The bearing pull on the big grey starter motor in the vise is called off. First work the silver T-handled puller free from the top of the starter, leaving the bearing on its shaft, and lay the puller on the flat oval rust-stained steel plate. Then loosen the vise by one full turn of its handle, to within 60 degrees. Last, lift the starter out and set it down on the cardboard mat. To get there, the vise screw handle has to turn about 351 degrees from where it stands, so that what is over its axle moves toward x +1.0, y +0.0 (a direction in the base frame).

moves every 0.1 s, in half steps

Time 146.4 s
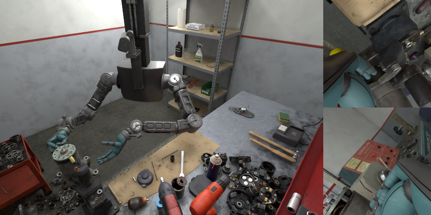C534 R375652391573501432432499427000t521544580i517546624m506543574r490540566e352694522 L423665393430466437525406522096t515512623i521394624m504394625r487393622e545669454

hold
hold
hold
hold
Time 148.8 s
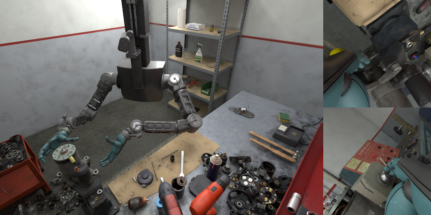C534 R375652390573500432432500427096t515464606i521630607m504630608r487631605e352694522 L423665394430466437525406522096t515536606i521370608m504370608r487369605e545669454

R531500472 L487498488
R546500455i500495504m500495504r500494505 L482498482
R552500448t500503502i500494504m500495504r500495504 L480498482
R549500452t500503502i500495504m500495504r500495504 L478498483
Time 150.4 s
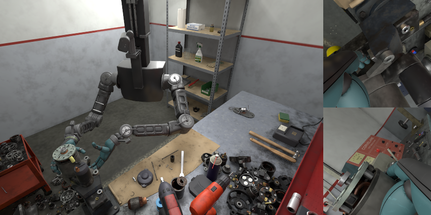C534 R393652373573500432432500427096t515483620i521608623m504605625r488602622e369696504 L410663383430466437525406522096t515536606i521370607m504370608r487369604e531666449

Rt500505503m500495500r500495500
Rt500504502i500501499m500495500r500495500
Rt500504502m500496500r500499500
Rt500504502m500495500
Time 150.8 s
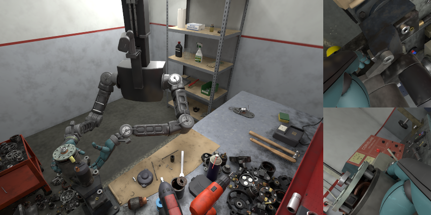C534 R393652373573500432432500427096t515488623i521608623m504599625r487599621e369696504 L410663383430466437525406522096t515536606i521370607m504370608r487369604e531666449

Rt500504501m500495500
Rt500502501m499500500
Rt501514503i500494502m500497500r500497501 L500500500
Rt501527504i500486504m500492500r500495501
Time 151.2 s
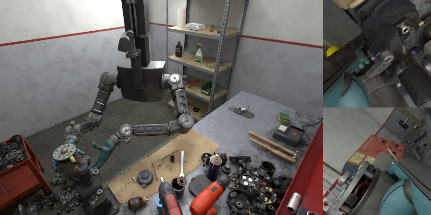C534 R394652373573500432432500427096t515492624i521607623m504598625r488599621e369696504 L410663383430466437525406522096t515536606i521370607m504370608r487369604e531666449

Rt501536503i499481504m500488500r500493501
Rm500487500r500493501
Rt500535500i499482505m500483499r500492501 L499500498
Rt500535499 L495500494
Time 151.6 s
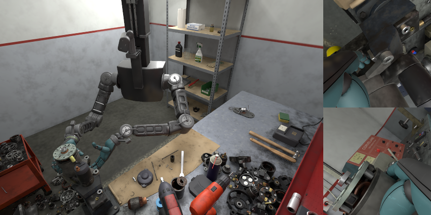C534 R394652374573500432432499427087t515497625i520602625m504596625r487598622e369696504 L410663383430466437525406522096t515536606i521370607m504370608r487369604e531666449

Ri500482504 L493498494
Ri500478504 L491498493
L491500493
L492500491
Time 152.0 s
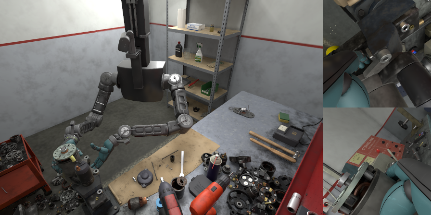C534 R393652373573499432432500427085t515498625i521601625m504594626r487596622e369696504 L409663382430467437525406522096t515536606i521370607m504370608r487369604e530665449

R500500500500500500500i500482504 L502500501
R502500501
hold
hold
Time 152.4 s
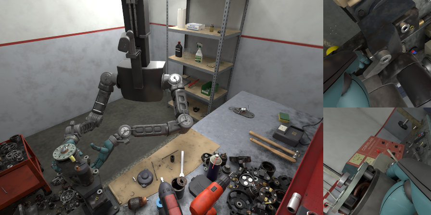C534 R393652373573499432432500427087t515498625i521604625m504594626r487596622e369696504 L409663382430467437525406522096t515536606i521370607m504369608r487369604e530665449

hold
hold
L498490499
R502498499t499535500m501487499r501495500 L497480497
R504496499 L495474494
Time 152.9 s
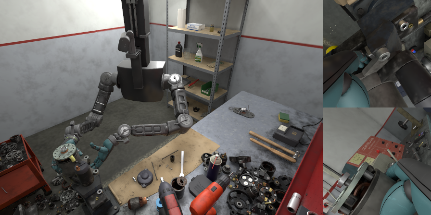C534 R393652373573499432432500427087t515497625i521604625m504594626r487596622e369696504 L409662382430466437525406522096t515536606i521370607m504369608r487369604e530664448

R504494499 L495476494
R504490501 L493474494498500501500m500503502
R504484501 L492474491
R506480502 L490472491i500502501m501506504
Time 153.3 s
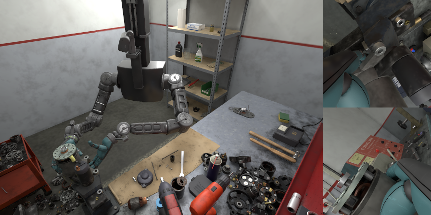C534 R393652374573499432432501427087t514498625i521604625m504595626r487596622e369696504 L408659381430468436524405522096t515536606i521367605m504366605r487369604e529661447

R506474502 L489468488i500504502
R506472502 L487466488i500506504m501508505
R506470502 L487466488i500508506m500509506r500504503
Rt506533500i500480504m501485498 L489468488i500510508m500511507r500505504
